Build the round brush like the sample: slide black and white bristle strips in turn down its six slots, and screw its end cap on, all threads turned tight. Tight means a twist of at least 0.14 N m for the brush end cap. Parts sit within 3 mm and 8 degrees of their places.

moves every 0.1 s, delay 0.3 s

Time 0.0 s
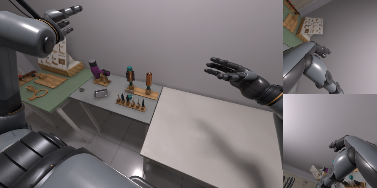C544 R563547325406488531529513595096t517487622i529606624m506607625r482607621e599608220 L434514368543482589583468454096t517513622i529394624m506393625r482393621e391586285

hold
R500498500 L500498500
R500492500e500492500 L500492500e500492500
R500485500e499485499 L500485500e500485499
R500479499e500479500 L500479499e500479500
R500474499e502477502 L500474499e499475503
R500474500e503476502 L500474500e499475503
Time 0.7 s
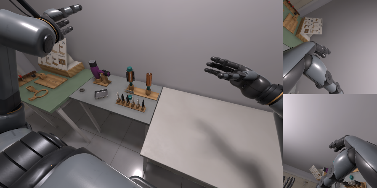C544 R563546325406488531529513595096t517487622i529606624m506607625r482607621e599609220 L434514368543482589583468454096t517513622i529394624m506393625r482393621e390586285

R500478500e501478500 L500478500e500478501
R500480500e499480500 L500480500e500480500
R500479500e500479500 L500478500e500479500
R500479500e500479500 L500479500e500479500
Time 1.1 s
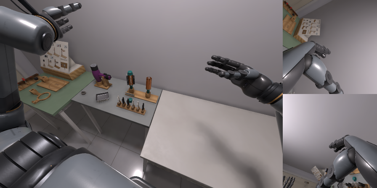C544 R563545325406488531529513595096t517487622i529606624m506607625r482607621e600608221 L434512368543482589583468454096t517513622i529394624m506393625r482393621e390585286

R500480500e500480500 L500480500e500480499
R500480500e500480500 L500480500e500480500
R500480500e500480500 L500480500e500480500
R500482500e498481499 L500483499e501483498
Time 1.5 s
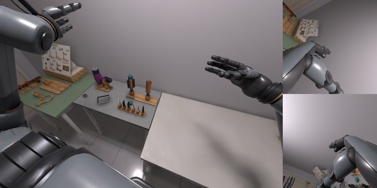C544 R563545325406488531529513595096t517487622i529606624m506607625r482607621e600608221 L434512368543482589583468454096t517513622i529394624m506393625r482393621e390585286

R500488499e496485497 L500488499e501488495
hold
hold
hold
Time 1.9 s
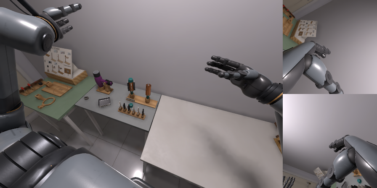C544 R563546325406488531529513595096t517487622i529606624m506607625r482607621e600608220 L434513368543482589583468454096t517513622i529394624m506393625r482393621e390586286

hold
hold
R500499500
B500500504
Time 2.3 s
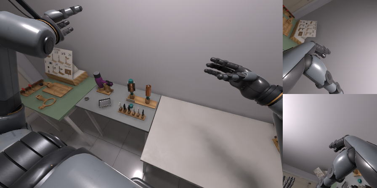C544 R563547325406488531529513595096t517487622i529606624m506607625r482607621e599608220 L434514368543482589583468454096t517513622i529394624m506393625r482393621e391586285

B500500510
B500500519
B500500526
L498500500 B500500533
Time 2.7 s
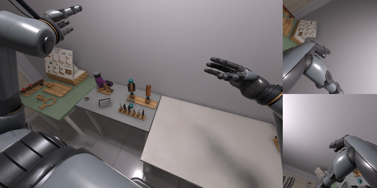C544 R563547325406488531529513595096t517487622i529606624m506607625r482607621e599608220 L434514368543482589583468454096t517513622i529394624m506393625r482393621e391586285

B500500539
R499500500 B500500545
R499500500 B500500551
B500500557
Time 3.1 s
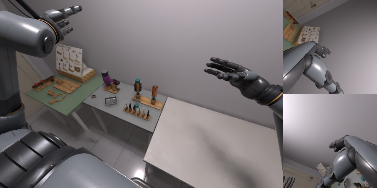C544 R563547325406488531529513595096t517487622i529606624m506607625r482607621e599608218 L434514368543482589583468454096t517513622i529394624m506393625r482393621e392586286

R499499500 L499500500 B500500562
B500500566
L499500499 B500500570
B500500575
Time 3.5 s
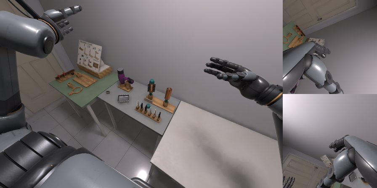C544 R563547325406488531529513595096t517487622i529606624m506607625r482607621e599608217 L433514368543482589583468454096t517513622i529394624m506393625r482393621e392586287

B500500579
R499500500 L499499499 B500500582
B500500583
B500500585
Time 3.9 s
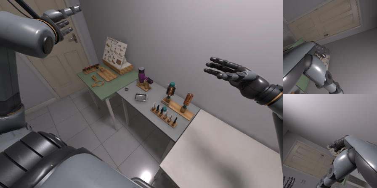C544 R563547325406488531529513595096t517487622i529606624m506607625r482607621e599608217 L433514368543482589583468454096t517513622i529394624m506393625r482393621e393586288

B500500586
B500500587
B500500587
B500500586
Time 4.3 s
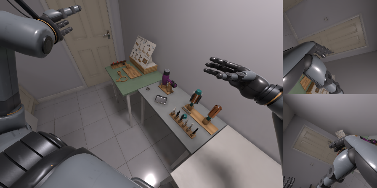C544 R563547325406488531529513595096t517487622i529606624m506607625r482607621e599608217 L433514368543483589583468454096t517513622i529394624m506393625r482393621e393586288

B500500585
B500500582
B500500580
B500500576
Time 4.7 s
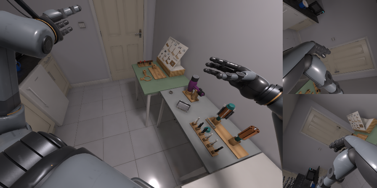C544 R563547325406488531529513595096t517487622i529606624m506607625r482607621e599608220 L433514368543482589583468454096t517513622i529394624m506393625r482393621e391586285

B500500573
B500500569
L501500500 B500500564
R501500499 B500500559
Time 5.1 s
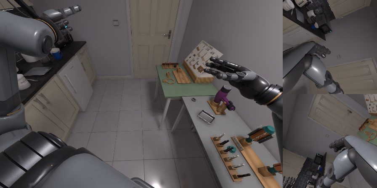C544 R563547325406488531529513595096t517487622i529606624m506607625r482607621e599608217 L433514368543482589583468454096t517513622i529394623m506393625r482393621e393586287

B500500553
B500500547
B500500540
L501500500 B500500534
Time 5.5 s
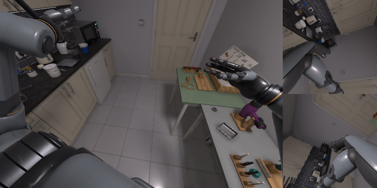C544 R563547325406488531529513595096t517487622i529606624m506607625r482607621e599608218 L433514368543482589583468454096t517513622i529394623m506393625r482393621e392586287

B500500527
R501500500 B500500521
L501499500 B500500514
R502500499 L502499500
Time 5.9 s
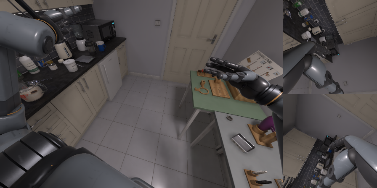C544 R563547325406488531529513595096t517487622i529606624m506607625r482607621e599608219 L433514368543482589583468454096t517513622i529394623m506393625r482393621e391586286

B504500501
B513500499
B525500499
B537500499
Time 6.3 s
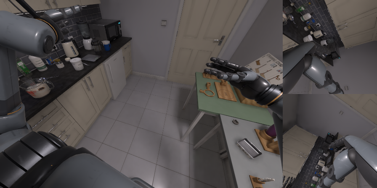C544 R563547325406488531529513595096t517487622i529606624m506607625r482607621e599608220 L434514368543482589583468454096t517513622i529394623m506393625r482393621e391586285

B547500500
B555500500
B561500500
B565500499
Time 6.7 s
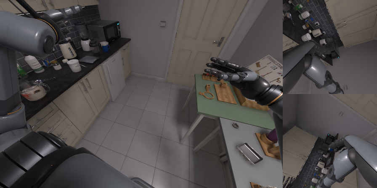C544 R563546325406488531530512595096t517487622i529606624m506607625r482607621e598608219 L434514368543482589583468454096t517513622i529394623m506393625r482393621e390586284

B566500499
B566500499
B562500500
B556500500
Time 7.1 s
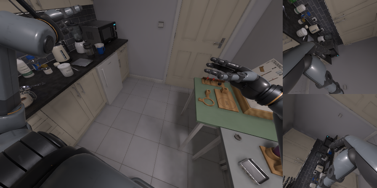C544 R563547325406488531530513595096t517487622i529606624m506607625r482607621e597608217 L434514368543482589583468454096t517513622i529394623m506393625r482393621e389586282

B549500500
B540500500
R498498496 B529500500
B517500500
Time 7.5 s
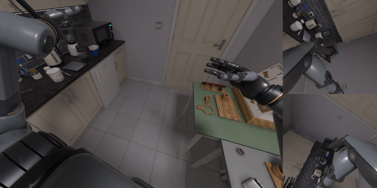C545 R563547325406488531529513595096t517487622i529606623m506607625r482607621e598608219 L434514368543483589583468454096t517513622i529394623m506393625r482393621e390585284

B506500499
B500500496
B500500490
B502500482
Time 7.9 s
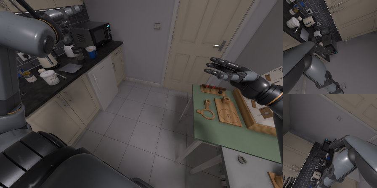C545 R563547325406488531529513595096t517487622i529606623m506607625r482607621e598608218 L434514368543483589583468454096t517513622i529394623m506393625r482393621e390585284

B503500475
R504502503 L504501505 B503500469
B504500464
L501499498 B505500459
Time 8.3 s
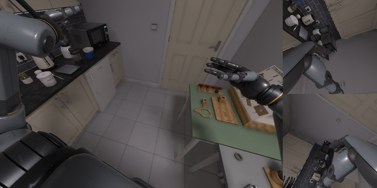C544 R563546325406488531530512595096t517487622i529606623m506607625r482607621e599608221 L434514368543482589583468454096t517513622i529394623m506393625r482393621e391586285

B506500454
B506500448
B507500442
B507500438
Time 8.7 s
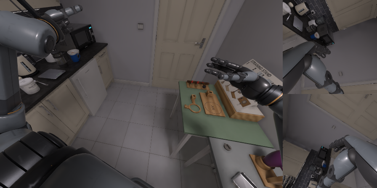C544 R563547325406488531529513595096t517487622i529606623m506607625r482607621e599608221 L434514368543482589583468454096t517513622i529394623m506393625r482393621e389585283

B508499434
R501499498 B508499430
L501499499 B509499426
B509499423
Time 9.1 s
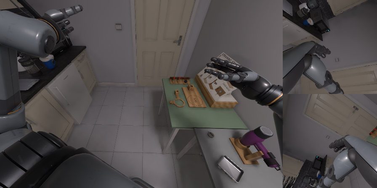C544 R563547325406488531529513595096t517487622i529606623m506607625r482607621e599608221 L434514368543483589583468454096t517513622i529394623m506393625r482393621e389585282

B510499420
B510499418
R501500500 B510499416
B510499414
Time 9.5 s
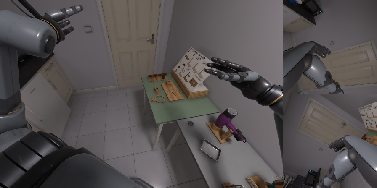C544 R563546325406488531529513595096t517487622i529606623m506607625r482607621e599608222 L434514368543482589583468454096t517513622i529394623m506393625r482393621e388585282

B510499413
B510499412
B510499412
B511499413
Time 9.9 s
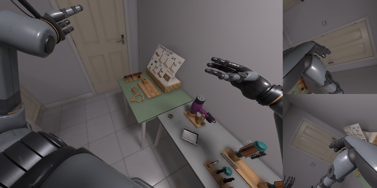C544 R564547325406488531529513595096t517487622i529606623m506607625r482607621e599608219 L434514368543482589583468454096t517513622i529394623m506393625r482393621e391585285

B511499414
B510499416
B509499417
B509499419
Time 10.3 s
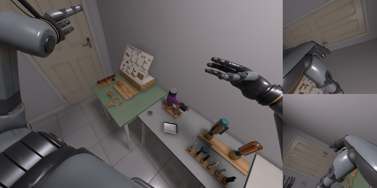C544 R564546325406488531529513595096t517487622i529606623m506607625r482607621e599608222 L434514368543482589583468454096t517513622i529394623m506393625r482393621e388585282

B509499422
L500500499 B509499426
B509499429
B508499433
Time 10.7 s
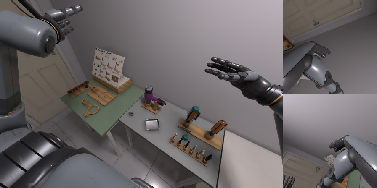C544 R564547325406488531529513595096t517487622i529606623m506607625r482607621e599608222 L434514368543482589583468454096t517513622i529394623m506393625r482393621e388585282

B507499437
R499500499 B507499442
B507499447
L499500499 B506499452
